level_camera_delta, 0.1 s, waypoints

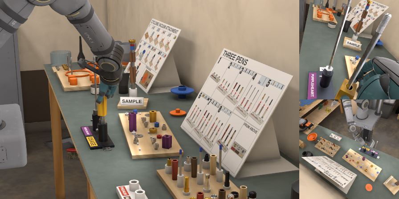R -147 426 1458, -38 91 17, 39 -1 92, 9, tips 13 23 90, 15 53 92, 5 37 56. Base. Camera 1339, 0 28 96, 100 1 0

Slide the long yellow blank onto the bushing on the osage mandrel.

R500501500500500500503t500497500i500501500m500500501 B500500500
